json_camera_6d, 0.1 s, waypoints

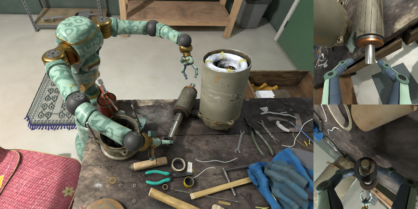R 42 153 819, 70 16 70, -71 18 68, 33, tips 0 -22 85, 0 22 85. L 166 -136 1002, 20 97 12, -76 7 65, 40, tips 0 26 96, 0 -25 97. Camera 1668, 4 -64 -77
{"right": {"position": [0.042, 0.153, 0.819], "rotation": [0.017, 0.971, -0.238, -0.715, 0.178, 0.676], "gripper": 0.033, "thumb": [0.000, -0.022, 0.085], "index": [0.000, 0.022, 0.085]}, "left": {"position": [0.166, -0.136, 1.002], "rotation": [-0.622, 0.221, -0.751, -0.758, 0.070, 0.648], "gripper": 0.040, "thumb": [0.000, 0.026, 0.096], "index": [0.000, -0.025, 0.097]}}

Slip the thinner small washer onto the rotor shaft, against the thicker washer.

{"right": {"position": [0.037, 0.139, 0.786], "rotation": [-0.033, 0.962, -0.270, -0.726, 0.162, 0.668], "gripper": 0.033, "thumb": [0.000, -0.022, 0.085], "index": [0.000, 0.022, 0.085]}, "left": {"position": [0.166, -0.136, 1.002], "rotation": [-0.620, 0.225, -0.752, -0.758, 0.078, 0.648], "gripper": 0.041, "thumb": [0.000, 0.026, 0.096], "index": [0.000, -0.026, 0.097]}}
